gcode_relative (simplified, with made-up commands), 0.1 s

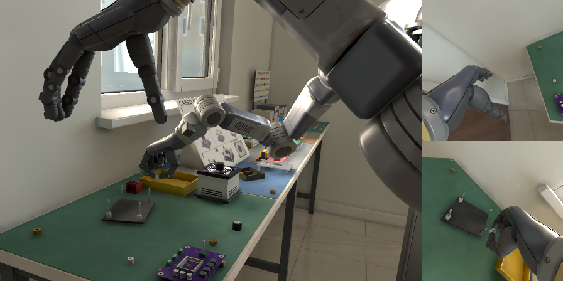R 555 -194 76, 9 -2 -100, 99 -14 9, 1, tips 18 35 106, 19 56 108, 6 45 62, -10 42 56, -22 42 51. L 529 302 326, 0 0 -100, -100 0 0, 96, tips 15 12 123, 21 -106 124, 4 -106 125, -13 -107 122, -28 -104 102. Base. Camera 402 720 386, 1 -98 -21, -100 -2 5

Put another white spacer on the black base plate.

T1 G91 G1 X22.2 Y-0.3 Z1.6 A-0.1 B0.0 C4.0 S0.0
